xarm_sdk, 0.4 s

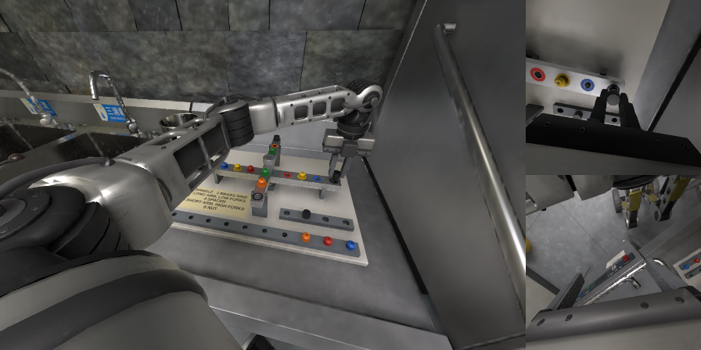R 210 -280 296, 0 0 -100, 0 100 0, 110. L 555 152 106, 0 0 -100, 47 -88 0, 21. Base. Head 40 38. Camera 106 56 414, 60 51 -62, 64 -77 0
right.set_servo_cartesian([210.5, -279.5, 295.6, -180.0, 0.0, -179.9])
right.set_gripper_position(850)
left.set_servo_cartesian([554.8, 152.3, 106.4, -179.9, -0.1, 27.8])
left.set_gripper_position(161)
base.move(0.0, 0.0, 0.0)
head.move(40.1, 38.1)

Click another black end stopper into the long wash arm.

left.set_servo_cartesian([555.3, 152.8, 88.4, -180.0, -0.1, 27.8])
left.set_gripper_position(1)
head.move(39.9, 38.0)
